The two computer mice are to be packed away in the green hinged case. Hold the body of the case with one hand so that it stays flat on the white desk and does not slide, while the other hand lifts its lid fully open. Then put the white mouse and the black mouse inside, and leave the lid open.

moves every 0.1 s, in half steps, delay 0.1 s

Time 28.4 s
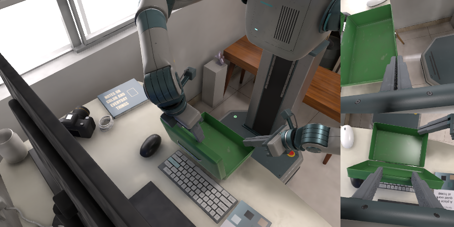C548 R507666376526593525569500428070e485593444 L559711396446570546572511568003e672639338

R500498502500500500520
hold
hold
hold
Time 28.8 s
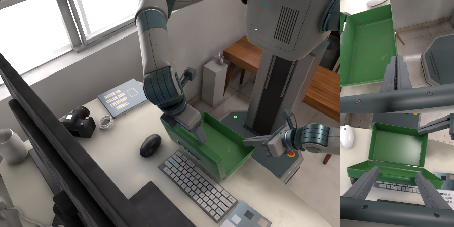C548 R507666375526593525569500428090e485593444 L559711396446570546572511568003e672639338

R498494504494500505500 L502502504500500498532
R498484504483502516500
R497472506474502526500 L506496499
R499468514469502533500 L515480491
R498474526473500529500 L530460479
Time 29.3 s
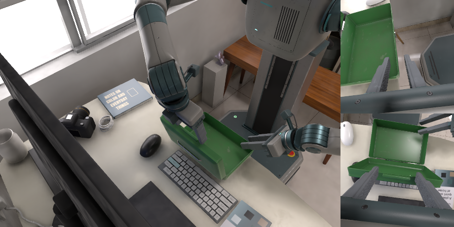C548 R507665375520596519569500427090e483589447 L559711396446570546572510568035e672640338

R500488548480496520500 L545440466
R497506571489494509500 L554426455
R493528597494492505500e449484573 L560416450
R489544618496490502500e443494580 L558418452
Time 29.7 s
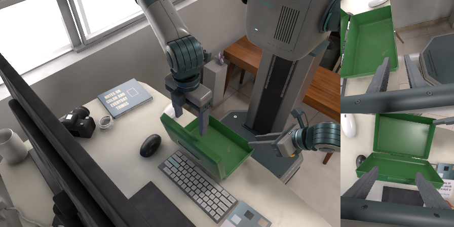C548 R507662381506600506570500428090e477579457 L566703391446571546572511569035e681633340

R488554628498490502500e440500588 L552426459
R486556632498488502500e440508590 L539444468
R482560632498490502500e444514590 L524466482
R476562629498490502500e446520591
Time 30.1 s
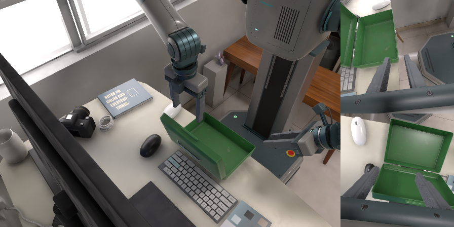C548 R505670400504600504573500432090e467578472 L574691384446571546572511569035e693623345

R472566627498490502500e448526593
R465568626498490502500e451530595 L500498502
R463570622498488502500e455536595
R459570620498490502500e457540598
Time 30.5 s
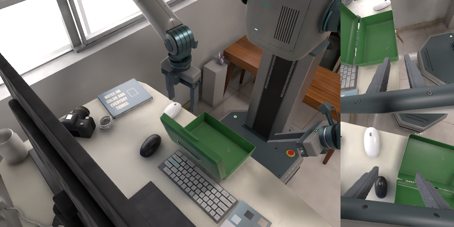C548 R500681420502600502577500436090e459581487 L576690383446571546572510568035e694622346

R455572617498490502500e463544598
R456570609498492502500e467544597
R460560592498492502500e474540587
R468546569498494502500e484532564
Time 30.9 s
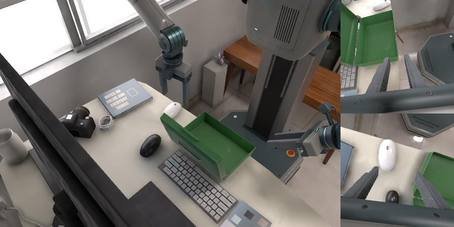C548 R493692439501600501581500441090e452588503 L576690383446571546572510568035e694622346

R482526542
R492512521500498500500
hold
hold
